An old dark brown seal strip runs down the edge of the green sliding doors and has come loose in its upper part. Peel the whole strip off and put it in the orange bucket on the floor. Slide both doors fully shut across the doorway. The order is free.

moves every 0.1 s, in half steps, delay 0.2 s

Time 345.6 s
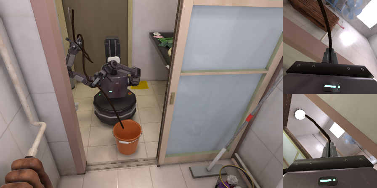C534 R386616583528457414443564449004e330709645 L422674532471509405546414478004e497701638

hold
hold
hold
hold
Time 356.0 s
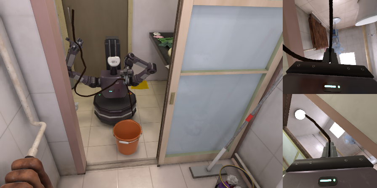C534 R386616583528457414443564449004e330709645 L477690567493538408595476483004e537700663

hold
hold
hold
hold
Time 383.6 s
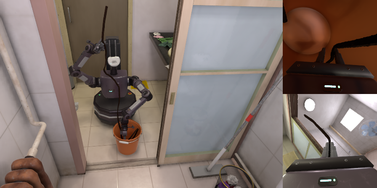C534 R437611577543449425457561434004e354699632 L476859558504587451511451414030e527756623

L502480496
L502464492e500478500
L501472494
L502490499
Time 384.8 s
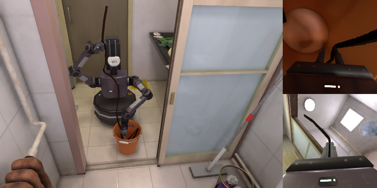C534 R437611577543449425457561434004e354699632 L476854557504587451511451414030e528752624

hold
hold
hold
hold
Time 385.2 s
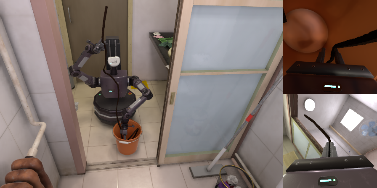C534 R437611577543449425457561434004e354699632 L476854557504587451511451414030e528752624

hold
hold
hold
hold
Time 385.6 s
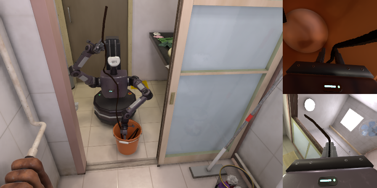C534 R437611577543449425457561434004e354699632 L476854557504587451511451414030e528752624

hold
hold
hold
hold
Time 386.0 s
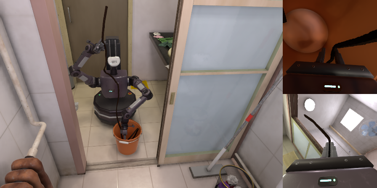C534 R437611577543449425457561434004e354699632 L476854557504587451511451414030e528752624

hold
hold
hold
L492358484e508428512
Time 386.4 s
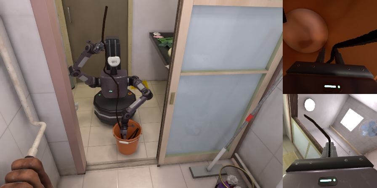C534 R437611577543449425457561434004e354699632 L476854557504587451511451414030e528752624

L485238471e510374525
L489294481e500402522
L496434498e498470508
R502502496
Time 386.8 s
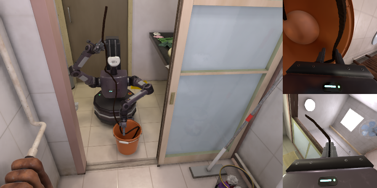C534 R437610578543449426457561433004e354699632 L474818553504587450511450414030e529735627

hold
hold
hold
hold
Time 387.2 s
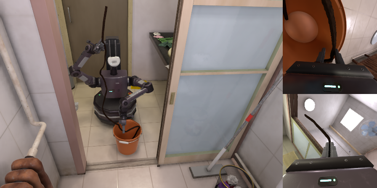C534 R437611577543449425457561434004e354700632 L474817553504587451511451414030e529734627

hold
hold
hold
hold
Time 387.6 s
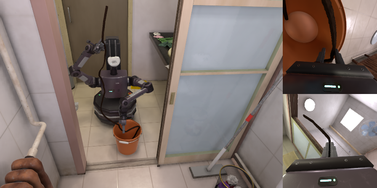C534 R437611577543449425457561434004e354700632 L474817553504587451511451414030e529734627

hold
hold
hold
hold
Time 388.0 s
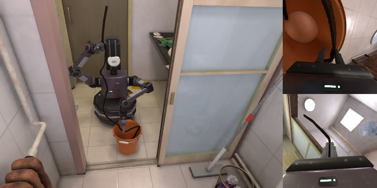C534 R437611577543449425457561434004e354700632 L474817553504587451511451414030e529734627

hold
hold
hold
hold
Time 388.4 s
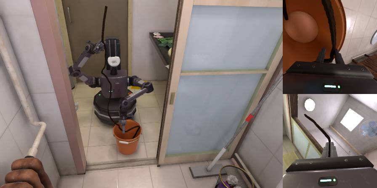C534 R437611577543449425457561434004e354700632 L474817553504587451511451414030e529734627

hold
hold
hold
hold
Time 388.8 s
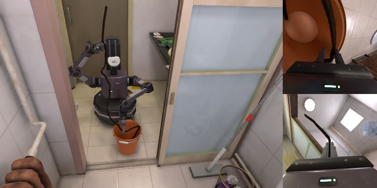C534 R437611577543449425457561434004e354700632 L474817553504587451511451414030e529734627

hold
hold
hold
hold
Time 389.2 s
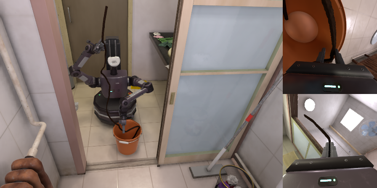C534 R437611577543449425457561434004e354700632 L474817553504587451511451414030e529734627

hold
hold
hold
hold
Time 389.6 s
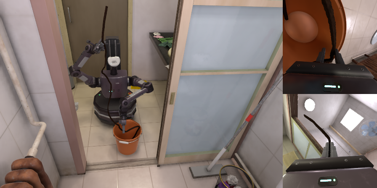C534 R437611577543449425457561434004e354700632 L474817553504587451511451414030e529734627

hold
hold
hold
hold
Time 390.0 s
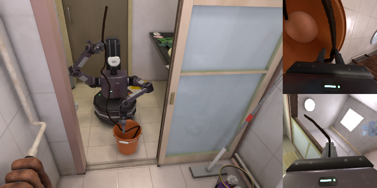C534 R437611577543449425457561434004e354700632 L474817553504587451511451414030e529734627

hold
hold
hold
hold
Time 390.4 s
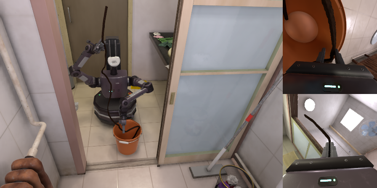C534 R437611577543449425457561434004e354700632 L474817553504587451511451414030e529734627

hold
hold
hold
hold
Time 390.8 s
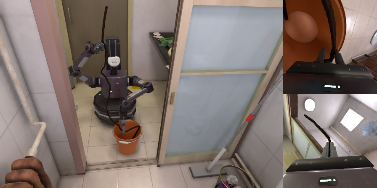C534 R437611577543449425457561434004e354700632 L474817553504587451511451414030e529734627

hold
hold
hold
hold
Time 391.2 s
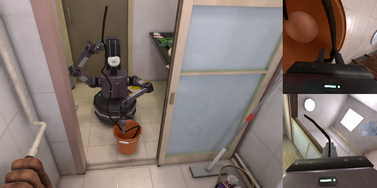C534 R437611577543449425457561434004e354700632 L474817553504587451511451414030e529734627

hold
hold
R499492503499500498500 L501498502500500500496
R498484504 L501498502500500500485
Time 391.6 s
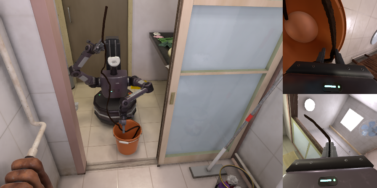C534 R437611577543449425457561434004e354700632 L474817553504587451511451414030e529734627

R498474504496500498500
R496464505492502496500 L500498500498500501482
R493454504492502496500 L498496501498500504500
R494446506491500494500 L498492501498498508500
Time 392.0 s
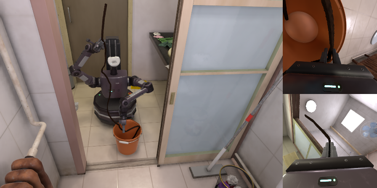C534 R436606578542446427458560432004e356698633 L474817553504587450511450414005e529734628

R493444507491500494500 L496484501497496514500
R494446506491502494500 L493478500496496522500
R493446507491502494500 L493472500493494529500
R494446509489500495500 L493468500492494532500
